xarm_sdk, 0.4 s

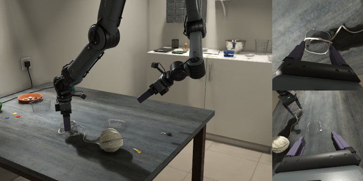R 142 -41 168, 76 12 -64, 16 -99 0, 88. L 443 175 39, 0 0 -100, -74 67 0, 80. Base. Camera -529 1090 592, 51 -81 -29, -85 -53 -2
right.set_servo_cartesian([141.7, -40.9, 167.8, 179.7, -50.0, 9.2])
right.set_gripper_position(796)
left.set_servo_cartesian([442.6, 175.0, 38.9, -180.0, -0.2, -132.3])
left.set_gripper_position(722)
base.move(0.0, 0.0, 0.0)

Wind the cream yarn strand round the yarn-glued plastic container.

left.set_servo_cartesian([442.7, 174.8, 39.0, -179.9, -0.2, -132.3])
left.set_gripper_position(658)
